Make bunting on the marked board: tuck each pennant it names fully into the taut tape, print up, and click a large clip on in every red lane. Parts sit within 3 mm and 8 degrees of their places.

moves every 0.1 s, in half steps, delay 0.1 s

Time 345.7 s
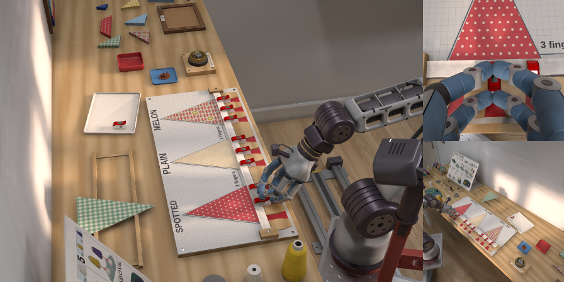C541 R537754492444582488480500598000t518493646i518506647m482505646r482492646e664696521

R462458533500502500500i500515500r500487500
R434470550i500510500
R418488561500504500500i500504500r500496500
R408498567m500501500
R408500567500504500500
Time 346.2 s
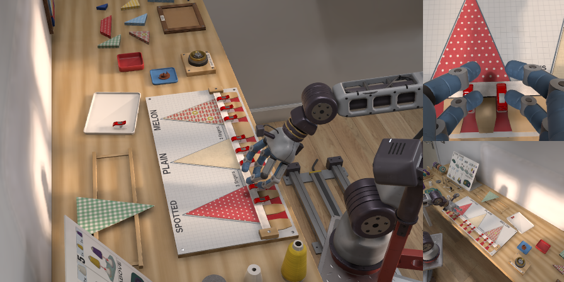C541 R523747503444582489481501598026t518479646i518521647m482521646r482479646e649688505

R408500567501504498500r500501500
R408500567503506499500t500501500i500499500m500499500
R408500567
R409500565502504501500
R409500565500506500500
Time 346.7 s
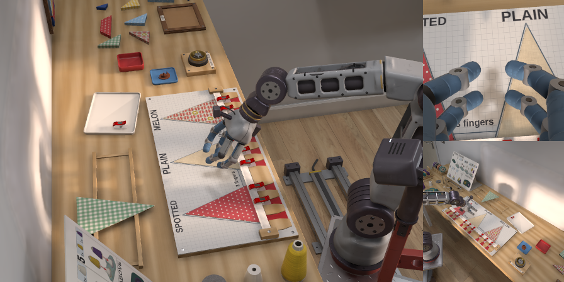C541 R501746520445583491484500599025t518480646i518520647m482520646r482480646e626682504

R409500565500506500500
R409500565500506500500
R408498567
R406498566502504501500
R407500564503506499500
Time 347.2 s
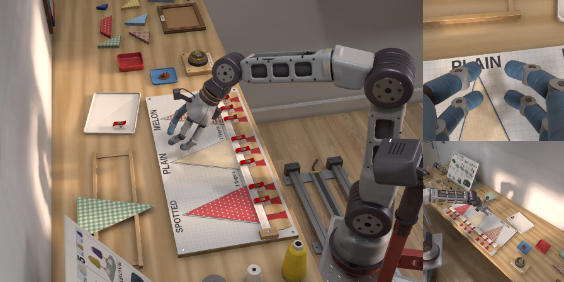C541 R473746539445583493489501599024t518480646i518520647m482520646r482480646e593682514

R409500565
R408500567500504500500
R408500567500504500500
R407500564500504500500
R412504564
